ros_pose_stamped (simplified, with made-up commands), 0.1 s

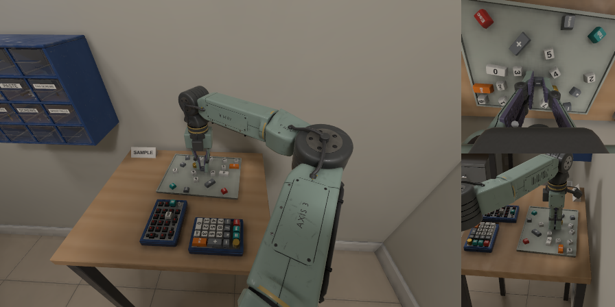R 780 42 34, 0 0 -100, 10 100 0, 16. Base. Camera 242 -8 510, 78 -7 -62, -10 -100 0
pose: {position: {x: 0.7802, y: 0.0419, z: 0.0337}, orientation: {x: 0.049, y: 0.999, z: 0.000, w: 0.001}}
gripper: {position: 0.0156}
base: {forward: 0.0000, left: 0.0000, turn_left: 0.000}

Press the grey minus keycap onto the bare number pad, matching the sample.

pose: {position: {x: 0.7689, y: 0.0461, z: 0.0552}, orientation: {x: 0.050, y: 0.999, z: 0.000, w: 0.000}}
gripper: {position: 0.0110}
base: {forward: 0.0001, left: 0.0001, turn_left: 0.000}
